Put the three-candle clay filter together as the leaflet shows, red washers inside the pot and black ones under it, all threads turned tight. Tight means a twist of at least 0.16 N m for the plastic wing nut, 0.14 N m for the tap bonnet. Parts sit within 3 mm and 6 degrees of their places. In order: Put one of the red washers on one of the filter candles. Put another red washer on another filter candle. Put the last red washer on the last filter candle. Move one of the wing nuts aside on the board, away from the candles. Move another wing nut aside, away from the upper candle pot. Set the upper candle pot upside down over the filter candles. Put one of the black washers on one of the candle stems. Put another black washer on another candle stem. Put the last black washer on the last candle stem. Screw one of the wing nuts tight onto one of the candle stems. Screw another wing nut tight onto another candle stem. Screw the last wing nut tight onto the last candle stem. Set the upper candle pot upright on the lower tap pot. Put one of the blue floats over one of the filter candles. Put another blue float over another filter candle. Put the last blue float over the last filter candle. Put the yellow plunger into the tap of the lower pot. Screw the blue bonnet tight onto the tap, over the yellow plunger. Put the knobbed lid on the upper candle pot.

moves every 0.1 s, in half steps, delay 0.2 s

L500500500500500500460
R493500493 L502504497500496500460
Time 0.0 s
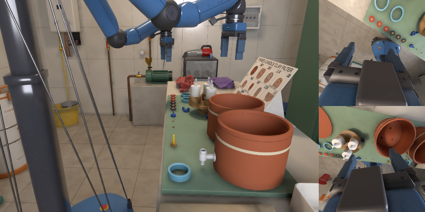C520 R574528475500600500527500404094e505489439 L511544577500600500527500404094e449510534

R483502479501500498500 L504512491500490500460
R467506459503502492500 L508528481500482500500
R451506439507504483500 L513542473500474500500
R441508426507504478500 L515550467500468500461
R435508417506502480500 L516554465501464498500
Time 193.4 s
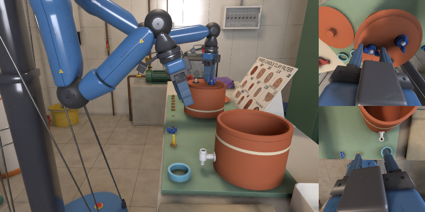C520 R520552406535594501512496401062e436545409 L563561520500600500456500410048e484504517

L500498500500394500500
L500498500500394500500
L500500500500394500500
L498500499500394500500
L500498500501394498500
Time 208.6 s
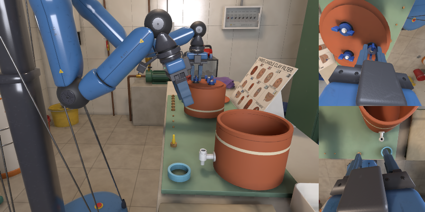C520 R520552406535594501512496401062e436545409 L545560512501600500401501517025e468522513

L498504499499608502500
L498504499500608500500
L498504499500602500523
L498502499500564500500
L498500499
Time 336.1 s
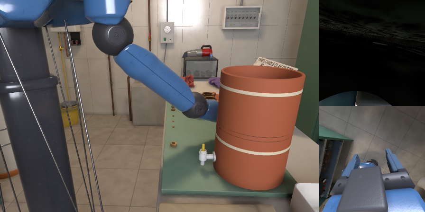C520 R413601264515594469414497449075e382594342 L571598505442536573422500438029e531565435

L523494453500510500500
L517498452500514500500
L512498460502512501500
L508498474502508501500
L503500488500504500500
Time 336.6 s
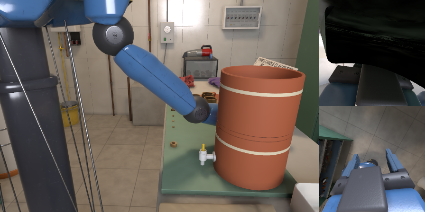C520 R413601264515594469414497449075e382594342 L577596493448536578417500444029e531566428

hold
L500500500
hold
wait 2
R500500500 L500504500
L500508500
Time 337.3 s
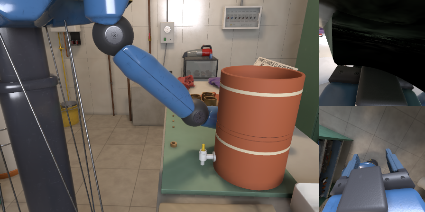C520 R413601264515594469414497449075e382594342 L578596490450536579416500447029e530568426

L500508500
L500508500500502500519
hold
hold
hold
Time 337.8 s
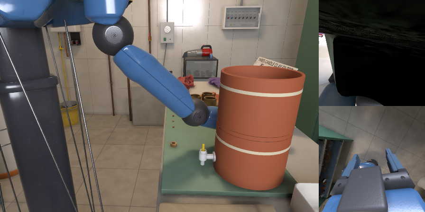C520 R414601264515594469414497449075e382594342 L578598490451535579415500447029e530568426

hold
hold
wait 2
R500496500 L500496500
R500488500e500488500 L500488500e502486501
R500476500e499474502 L500476500e502472501
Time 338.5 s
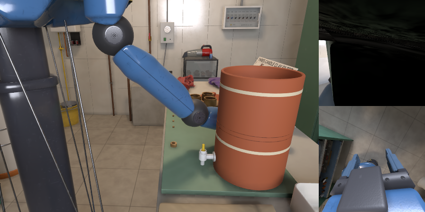C520 R413601264515594469414497449075e382594342 L578598490451535579415500447048e530569426

R500464500e499464502 L499464502e502460501
R499454502e501458498 L499454502e502458501
R500446500e503458492 L500446500e500458500
R500452500e502458494 L500452500e500460500
R500456500e501460498 L500456500e500460500
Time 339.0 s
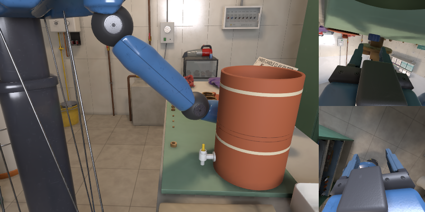C520 R414593264515594469414497449075e382587342 L578590491451535579415500447048e530561426

R498458499e501460498 L500458500e500458500
R498458499e500460500 L500458500e502458501
R500460500e500460500 L500458500e502458501
R500460500e500460500 L498460499e500460500
R500462500e499460502 L498460499e500460500
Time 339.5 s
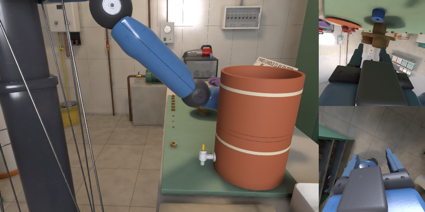C520 R413580264515594469414497449075e383575341 L578578490451535579415500447048e530550426

R500460500e499460502 L500460500e502458501
R500460500e499460502 L499460502e502458501
R500458500e500460500 L499460502e502458501
R500460500e500460500 L500460500e502458501
R500466500e498460506 L500466500e502458501
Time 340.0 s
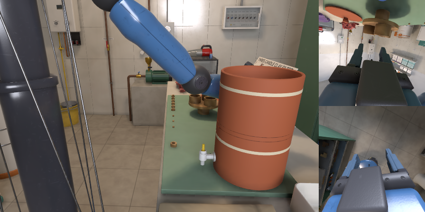C520 R414569264515594469414497449075e383564341 L578566490451535579415500447048e530538426

R500478500e496466509 L500476500e502462501
R499490502
hold
R500498500
hold
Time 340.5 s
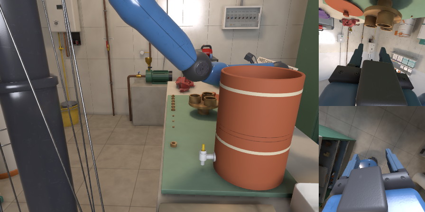C520 R413562264515594469414497449075e382554343 L578559491451535579415500447048e530529426

hold
hold
B499501505
B496504515
B493508527
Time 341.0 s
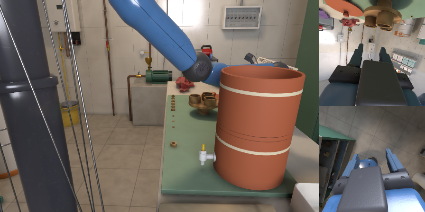C520 R414561264515594469414497449075e382555342 L578559491451535579415500447048e530529426

B490511538
B487513548
B484515557
B482516564
B481518569
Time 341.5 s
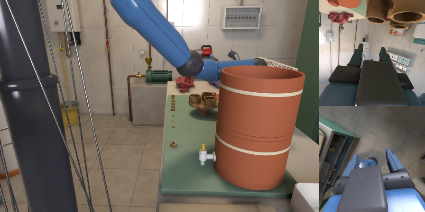C520 R433562273519594471422497438075e390555345 L565559520440535572423500436048e526529445

B480519573
B479519576
B479519576
B480519574
B481518570
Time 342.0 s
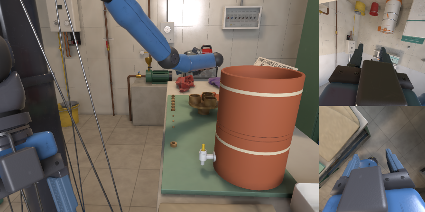C520 R467561299526594478442497419075e405555356 L525559572423535552444500417048e510529489

B482517564
B484515557
B487513549
B490510539
L502496497500500500500 B493507528
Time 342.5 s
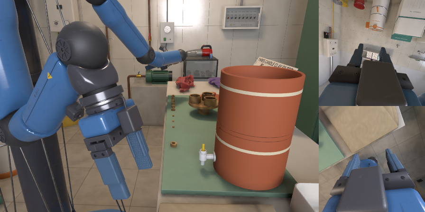C520 R490561329531594485464497407075e417555369 L479559609412536532466500406048e483529525

B496504517
hold
hold
hold
hold
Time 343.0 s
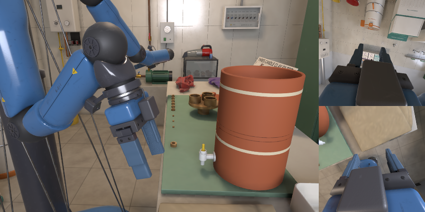C520 R495561339532594487471497404075e420555375 L463559617410536525473500404048e472529536

hold
L511502490503498495500
L528502475508498491500
L552500457514496485500
L566502443520494480500
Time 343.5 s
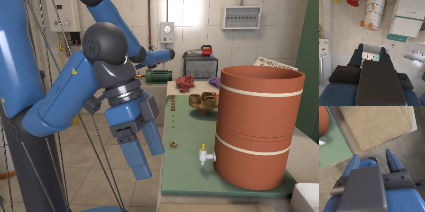C520 R495561339532594487471497404075e420555375 L466559615411538525474503403048e472529535

L571502443523500477500
L568504447524504475500
L566502450525506473500
L565502452526506472500
L565502452523506472500
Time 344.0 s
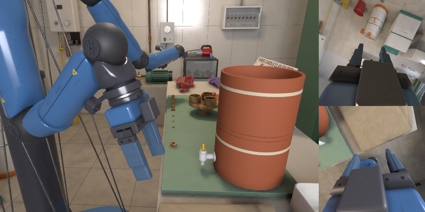C520 R496561338532594487471497404075e420555375 L484560600420550534477528407048e475535525

L567504448521504471500
L567504448521502468500
L567502448521500468500
L567502448516498468500
L567502448515496467500
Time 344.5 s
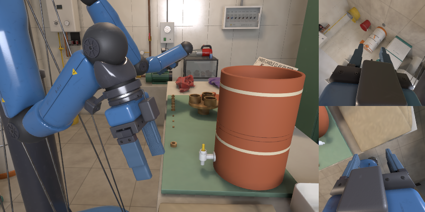C520 R496561338532594487471497404075e420555375 L503560586438561550485553417048e476541512

L567504448513494466500
L568504447511494464500
L569502445509492465500
L571502443507490464500
L571502443504488464500
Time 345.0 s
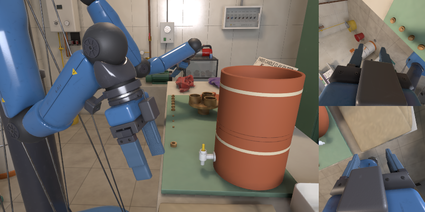C520 R496561338532594487471497404075e420555375 L522561571457571556509565425048e478542505

L570502441501486465500
L569502438499482466500
L570502436498482467500
L571502432496480469500
L570502426496478469500
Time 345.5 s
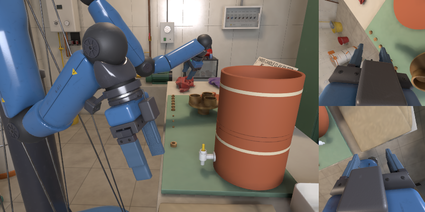C520 R495561338532594487471497404075e420555375 L542562555475580554541559431048e484540500

L569502421495476471500
L568502418492474476500
L568500418492470480500
L568500418491468485500
L564500420492466495500
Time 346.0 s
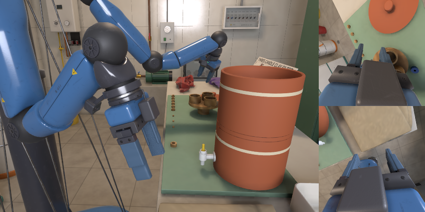C520 R495561338532594487471497404075e420555375 L562563533485588546569542442048e493534494

L559500424494466501500
L560500422497470493500
L560504422502472482500
L547518428505476474500
L527536437504478472500
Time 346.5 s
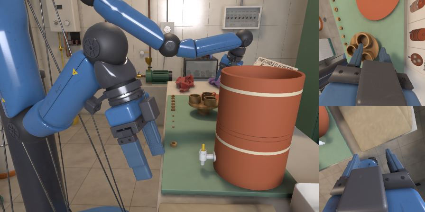C520 R496561339532594487471497404075e420555375 L580563511479591536587535465048e511516487

L500562450504478469500
L479578460504478469500
L469584468501480472500
L472578474500484478500
L479560484500488486500
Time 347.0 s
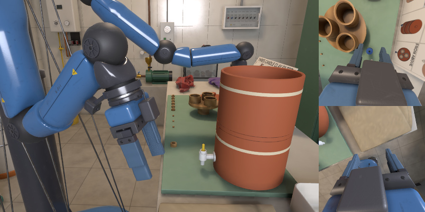C520 R496561338532594487471497404075e420555375 L581578496495593537599510487048e506522479

L489538491501494491500
L496520495
L497512498498500499497
hold
hold
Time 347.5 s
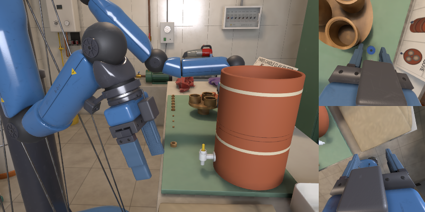C520 R495561338532594488471497404075e420555375 L578589493502592539600500494047e498531478

hold
hold
hold
hold
L501526491
L504542486496500499500
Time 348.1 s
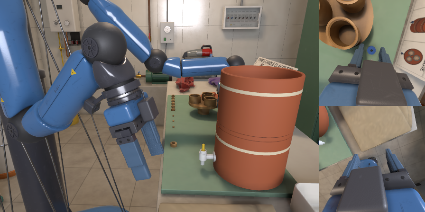C520 R495561338532594487471497404075e420555375 L578589493502592539600500494045e497531477

L504564483
L507554493495500497500
L502534497497500498500
L498518499
hold
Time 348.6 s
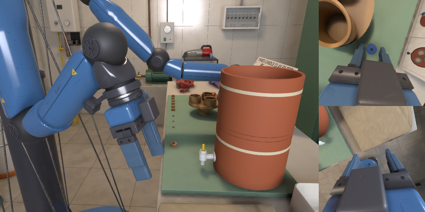C520 R496562338532594487471497404075e420555375 L579599490502593537600500494045e499530477

L497508501
hold
L499508502499500502480
hold
L499508502500500500500
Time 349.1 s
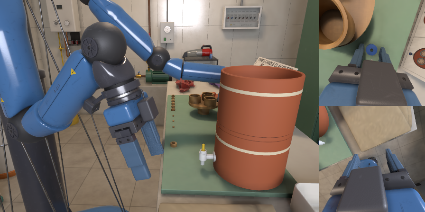C520 R495561338532594487471497404075e420555375 L579601490502593536600500494045e500529477

hold
hold
hold
L499506502
L499496502500500500495
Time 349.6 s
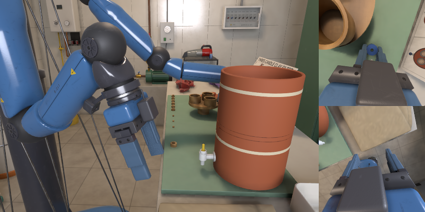C520 R495561338533594488471497404075e420555375 L578601490502593536600500494029e500529477

L497484498500502500500
L489468488500504500500
L477458473499508502500
L463458454499514502500
L451462439499520502500
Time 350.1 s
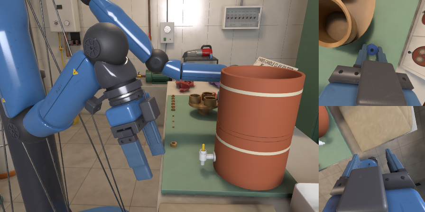C520 R496561339532594487471497404075e420555375 L578597489503593536600500493029e497532476

L442468428499522502500
L439472424496524502500
L438472423496524502500
L438472423499524502500
L438472423499524502500
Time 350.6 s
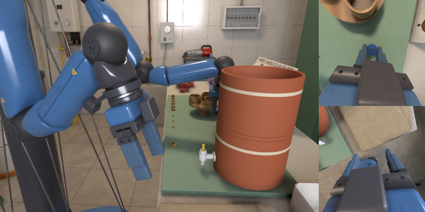C520 R496561338532594487471497404075e420555375 L564587472509594533597500474029e482542472

L438472423499524502500
L439472422498526499500
L439472422498526499500
L441476418498526496500
L446482414497526493500
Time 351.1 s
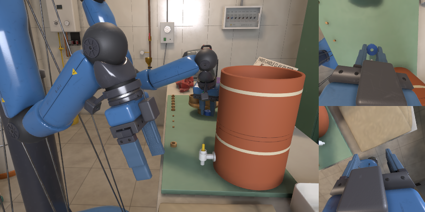C520 R496561338532594487471497404075e420555375 L547580450517594528588499452029e469547467

L450490412499526494500
L454494410499524497500
L462498405502524501500
L473500403504524505500
L490500402504522505500
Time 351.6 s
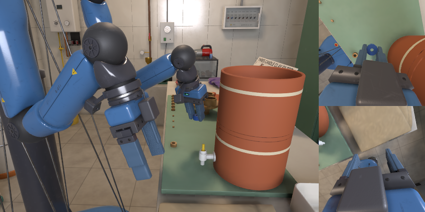C520 R495561338532594487471497404075e420555375 L532575427527594522573495432029e460549462

L505500405503522502500
L515504414503520499500
L519510427501518498500
L515512452501512498500
L509512475500506500500
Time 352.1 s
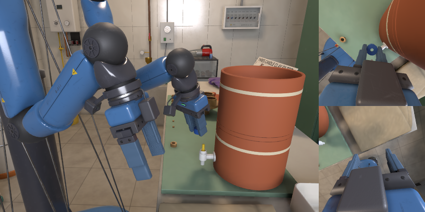C520 R496561338532594487471497404075e420555375 L531576401529593521558500418029e465543448

hold
L503502499498502499500
hold
hold
L497502501
